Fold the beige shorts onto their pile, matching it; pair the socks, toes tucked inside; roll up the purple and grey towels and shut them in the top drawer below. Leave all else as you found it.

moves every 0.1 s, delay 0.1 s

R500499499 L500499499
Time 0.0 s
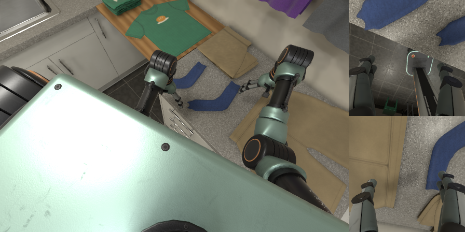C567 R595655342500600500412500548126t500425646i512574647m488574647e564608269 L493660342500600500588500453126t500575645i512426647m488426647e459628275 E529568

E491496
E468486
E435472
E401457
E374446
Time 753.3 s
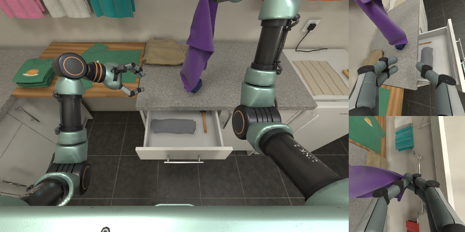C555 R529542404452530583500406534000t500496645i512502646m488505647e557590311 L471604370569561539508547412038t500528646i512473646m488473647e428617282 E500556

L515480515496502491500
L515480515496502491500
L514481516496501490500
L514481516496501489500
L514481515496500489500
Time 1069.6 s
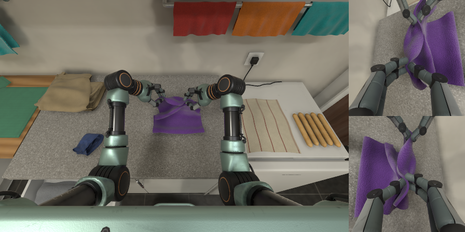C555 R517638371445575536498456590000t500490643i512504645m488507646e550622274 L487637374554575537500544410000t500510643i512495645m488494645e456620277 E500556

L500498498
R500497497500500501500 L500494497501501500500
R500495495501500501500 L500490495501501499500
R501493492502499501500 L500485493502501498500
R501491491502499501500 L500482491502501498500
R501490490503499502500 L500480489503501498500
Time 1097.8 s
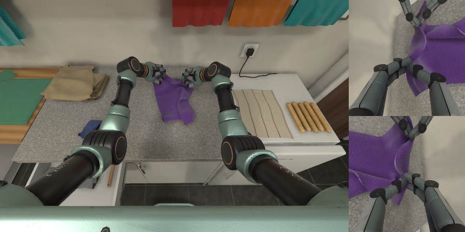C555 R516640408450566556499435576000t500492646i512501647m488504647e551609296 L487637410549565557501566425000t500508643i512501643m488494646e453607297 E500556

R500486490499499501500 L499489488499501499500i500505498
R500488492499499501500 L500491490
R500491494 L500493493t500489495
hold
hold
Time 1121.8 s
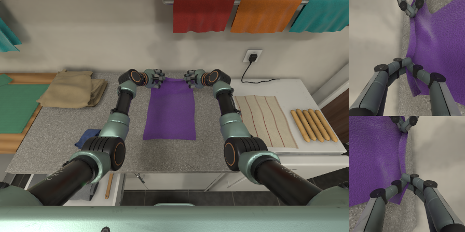C555 R519646415451557566499424565000t500492646i512497645m488504647e554608296 L485646415548557567501576435000t500508644i512501644m488494646e452608296 E500556

R500506505501501500500 L499507504501500500500
R500507504 L500507503
R500509501501500500500 L500508501
R500508500 L500508500
R500509498 L500510499
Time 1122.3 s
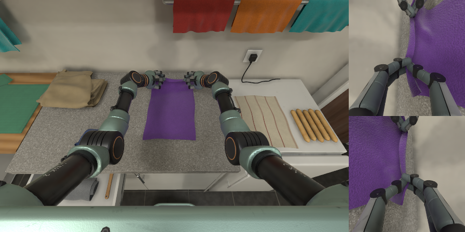C555 R519651417451556567500423564000t500492646i512497645m488504647e554606299 L485651417548556567501576435000t500508644i512501644m488494646e451605298 E500556

R500509498 L500509499
R500509498 L500509498
R500509498499500500500 L500508497
R500508496498500500500 L500508495499500500500
R500507494497500500500 L500507494497500500500
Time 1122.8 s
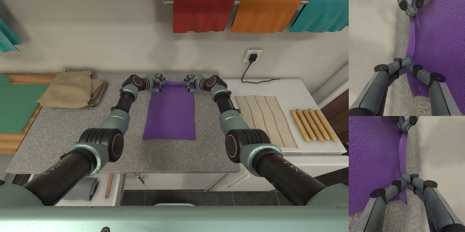C555 R519657417451557566500424565000t500492646i512497645m488504647e555605300 L485657416548557567501576435000t500508644i512501644m488494646e451604299 E500556

R500506492497500500500 L500507492496500500500
R500506490497500499500 L500505491496500500500
R500505490496500499500 L500506490496500500500
R499504491494500500500 L500504491495500500500
R500503492495500500500 L501503492495500500500
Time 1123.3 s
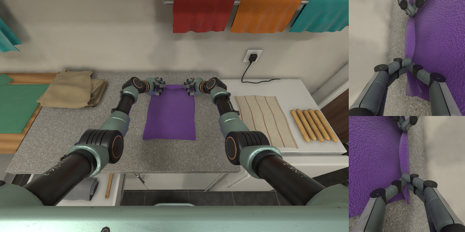C555 R519660413451562562499429571000t500492646i512497645m488504647e554606299 L484661413548562562501571429000t500508644i512501644m488494646e451605299 E500556

R500502494496500500500 L501501494497500500500
L500500496498500500500
L500499497
hold
hold
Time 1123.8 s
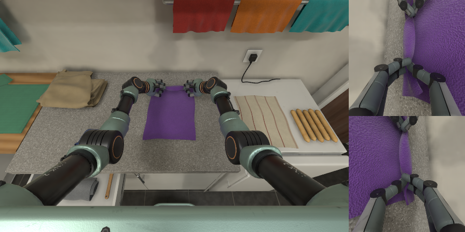C555 R519661412451564559499432573000t500492646i512497645m488504647e554606299 L485661412548564560501568427000t500508644i512501644m488494646e451605299 E500556

R500498498
hold
L500498497
hold
L500498498
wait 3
R500499496 L500499499501500500500
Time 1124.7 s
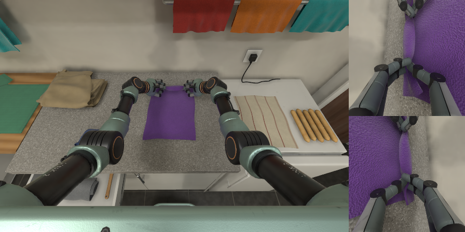C555 R519661412451564559499432573000t500492646i512497645m488504647e554606299 L485661411548564560501568427000t500508644i512501644m488494646e451606298 E500556

R499499494501500500500
R499499493 L500499500
R499498494501500500500 L500498500501500500500
R500499494501500500500 L500498500
R499499494 L500499500
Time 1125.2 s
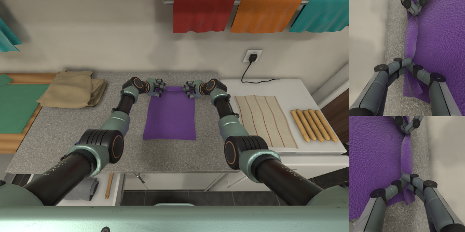C555 R519662409451563560499431572000t500492646i512497645m488504647e554609296 L485661412548563561501569428000t500508644i512501644m488494646e451605299 E500556

R500499495501500500500
R500499497
hold
hold
R500497499t500517491i500493496m500486493 L500497499m500512495
R500496499t500510495i500501499m500494496 L500496499t500495497i500498500m500505497
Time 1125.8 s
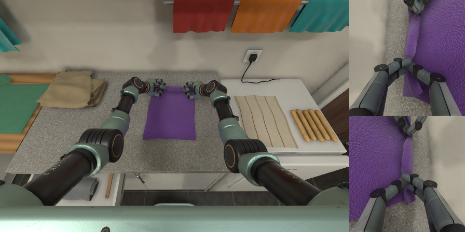C555 R519662409451563561499430572000t500492646i512497645m488504647e554610295 L485661413548563561501569428000t500508644i512501644m488494646e451605299 E500556

R500496499499500500500t500495498i500515501m500508498 L500495498t500507500i500486502m500492499
R500496498t500485500i500522502m500517500 L500496497t500515502i500478503m500484500
R500495498t500482501i500520502m500518500 L500496497499500500500t500517503i500479503m500483501
R500496497t500487501i500515501 L500496497t500511502m500488501
R500496497499500500500t500495500m500506500 L500495498t500504500i500494500m500495500
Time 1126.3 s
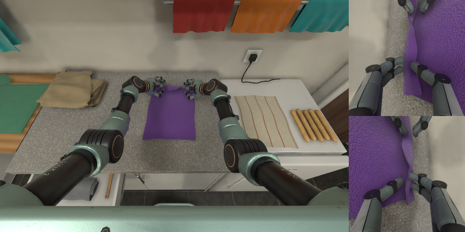C555 R519660409451564560499431573023t500478646i512517646m488520647e554610294 L485660412548563560501569427025t500522646i512481647m488480646e451605299 E500556

R500496497 L501496497m500499500
R500496497 L501496497499500500500
R500496497 L500497496
R500497496499500500500 L499496496
R500497495 L499498495499500500500
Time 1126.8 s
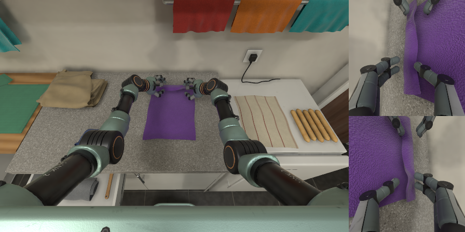C555 R519659408451564559499432573030t500476645i512523646m488523647e553611294 L485659412548564560501568427030t500524645i512477646m488477646e451606298 E500556

R500498494 L500498495
R500498495 L500498494
R500499496
hold
hold
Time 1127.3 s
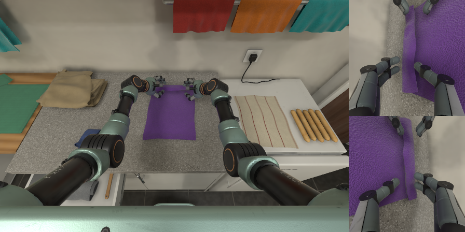C555 R519659406451565559499433574030t500476645i512523646m488523647e553612292 L485658410548565559501567426030t500524645i512477646m488477646e451608296 E500556

hold
hold
R500494495t500496500i500504500m500504500 L500494494t500504500i500496500m500496500
R500489490499500500500 L500489490
R500486485497500500500t500497500m500503500 L500485484497500500500
R499484484495500500500 L500484481495500500500
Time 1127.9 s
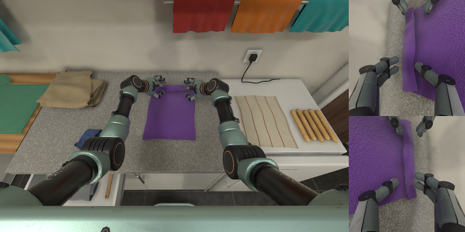C555 R519656403451566558499434575037t500472645i512526646m488526647e553614289 L485656407548565559501567426036t500527645i512474647m488474647e452611292 E500556

R499485483494500500500 L499484479494500500500
R499485484494500500500 L497485478493500500500
R498487483493500501500 L497487476493500500500
R498488483493500500500 L497488475494500500500
R498491481493499500500 L497492475493500500500
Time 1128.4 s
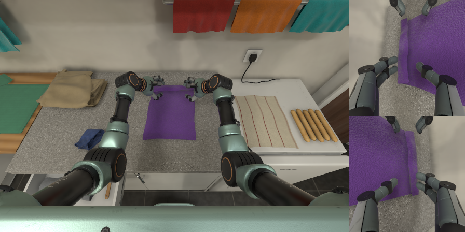C555 R518649395451571551500442582038t500472645i512527646m488527647e551616286 L484649396548571551501558419038t500528645i512473647m488473647e453616286 E500556

R498493479493499500500 L497494474492501500500
R498497477492500500500 L498497474492501500500
R499498476492500500500 L498498474492500500500
R499499475492500500500 L498499473492500500500
R499499473492499501500 L498499473492500500500
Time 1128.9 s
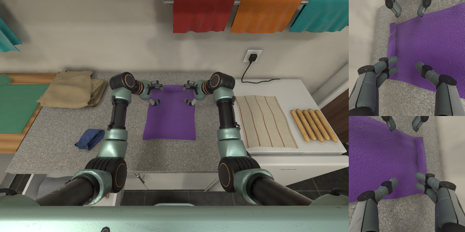C555 R518647384451578540499454589038t500472645i512527646m488527647e549618282 L482647383548577541501546411038t500528645i512473647m488473647e453619280 E500556

R498498474492499502500 L498499474492500500500
R498499474492498503500 L498499476493501500500
R499499479493498502500 L499499481494501500500
R500500485495499501500 L499499486496500500500
R500499493
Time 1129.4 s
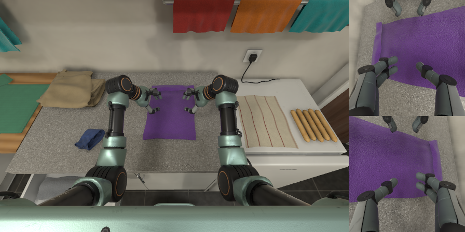C555 R517647372448581529499466594038t500472645i512527646m488527647e549621278 L482647372548582531501535406038t500528645i512473647m488473647e453621276 E500556

hold
L500499499
R500499499
hold
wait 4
B496500500
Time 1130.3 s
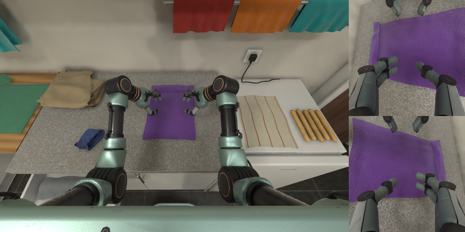C555 R517647371448581528499467594038t500472645i512527646m488527647e549621277 L481647371548582531501535406038t500528645i512473647m488473647e453622276 E500556

B484502500
L500499498 B468504499
B456505499
B454504499
B462503499
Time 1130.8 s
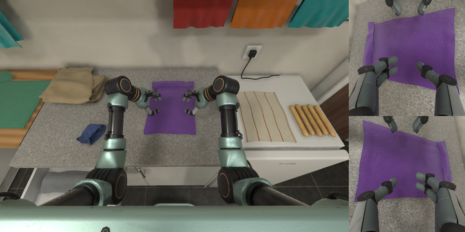C555 R517647370448581528499467594038t500472645i512527646m488527647e549621273 L481648369548582531501534406038t500528645i512473647m488473647e453622271 E500556

B480502499
hold
hold
hold
hold
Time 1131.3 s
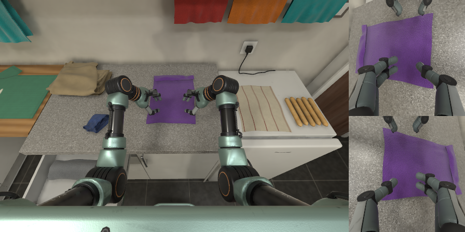C555 R517648371448581528499467594038t500472645i512527646m488527647e549620277 L481648371548582531501534406038t500528645i512473647m488473647e453621275 E500556

hold
hold
hold
hold
hold
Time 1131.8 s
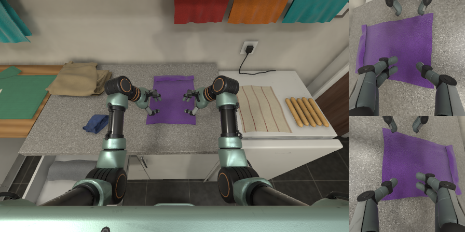C555 R517647371448581528499466594038t500472645i512527646m488527647e549621279 L481647371548582531501535406038t500528645i512473647m488473647e453622277 E500556

hold
R501500493498499501500 L500500493499500500500
R501501488496499503500 L501501488497500500500
R502504485494499502500 L501504485494500501500
R502506483492500501500 L501506484492501501500
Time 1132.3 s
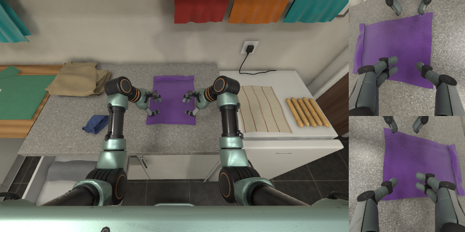C555 R517648369446581524498470595038t500472645i512527646m488527647e551621277 L482648368548583528501532405038t500528645i512473647m488473647e454622275 E500556

R502508482491500500500 L501508483491501501500
R502508483490501499500 L501508484491500501500
R502507486490501498500 L501507486490500501500
R501507488491501498500 L500508488491501500500
R500510491494500499500 L500510491494501500500
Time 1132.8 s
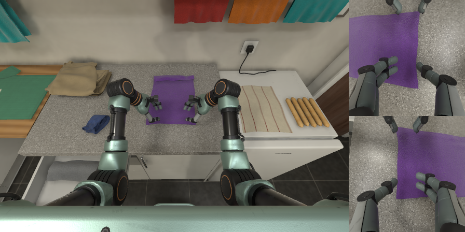C555 R518653360447584511499486599038t500472645i512527646m488527647e551622276 L482653360547587514500516401038t500528645i512473647m488473647e454622275 E500556

R500514492497500500500 L500514492
R500513494 L500512495499500500500
R500510496 L500509496
R500505498500500500500 L500505498
hold
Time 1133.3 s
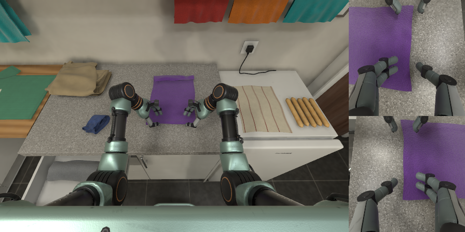C555 R518659358448585508499490600038t500472645i512527646m488527647e551623274 L482659358547588510499511401038t500528645i512473647m488473647e454623273 E500556

hold
hold
R499500499 L498500499
R498501500500500501500 L497501500
R496503500500500502500 L496503501
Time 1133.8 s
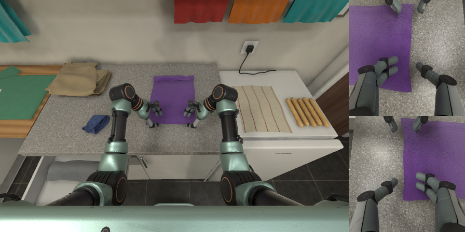C555 R518659358448585508499491600038t500472645i512527646m488527647e551622275 L482659358547588510499512401038t500528645i512473647m488473647e453623273 E500556

R496505501501500502500 L496504502500500499500
R497506500501500502500 L496506501
R497506499 L496506501500500499500
R499507499501500501500 L498507500
R499507499501500500500 L500507499
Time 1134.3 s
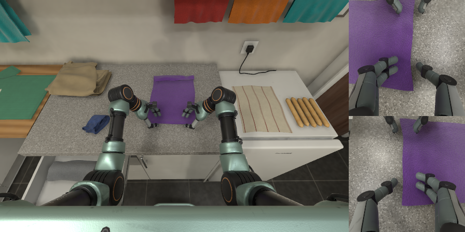C555 R516662358445583508500490599038t500472645i512527646m488527647e551623274 L480663359548587510500511401038t500528645i512473647m488473647e451623274 E500556

R500506499 L501505498
R500503499 L500503499
L500502499
hold
hold
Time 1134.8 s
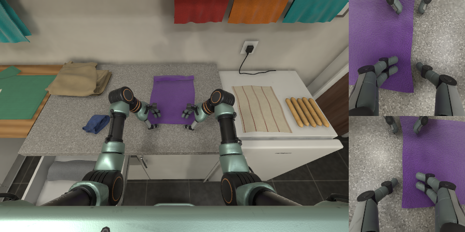C555 R516664359445583509500489599038t500472645i512527646m488527646e551623274 L480665359549587510500512401038t500528645i512473647m488473646e451623274 E500556

R500502501500500500500t500504500i500496500m500497500 L500501500501500500500t500497500i500504500m500504500
R500502502501500500500i500495500m500496500 L500501502t500496500i500505500m500505500
R501502502502500500500t500505500 L500501502502500500500i500505500
R501502502502500499500t500504500i500495500m500496500 L500501503502500500500t500496500i500505500m500505500
R500502502503500499500t500504500i500495500m500496501 L500501502503500500500t500496500i500505500m500505500
